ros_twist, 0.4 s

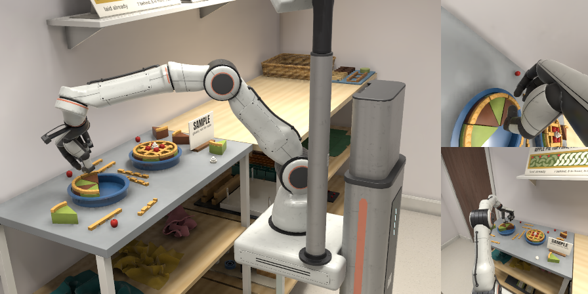R 675 257 933, -15 -27 -95, 95 -30 -7, 11, tips 25 43 155, 25 90 156, 9 62 105, -14 57 94, -31 55 85. Base. Camera -468 1327 1564, 48 -80 -35, -87 -50 -4

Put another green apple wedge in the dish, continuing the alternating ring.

twist: {linear: {x: -0.081, y: 0.223, z: -0.005}, angular: {x: 0.40, y: -0.10, z: 0.39}}
gripper: {position: 0.010}
thumb: {thumb_x: 0.000, thumb_y: 0.000, thumb_z: 0.000}
index: {index_x: 0.000, index_y: 0.000, index_z: 0.000}
middle: {middle_x: 0.000, middle_y: 0.000, middle_z: 0.000}
ring: {ring_x: 0.000, ring_y: 0.000, ring_z: 0.000}
little: {little_x: 0.000, little_y: 0.000, little_z: 0.000}
cmd_vel: {linear: {x: 0.000, y: 0.000}, angular: {z: 0.000}}
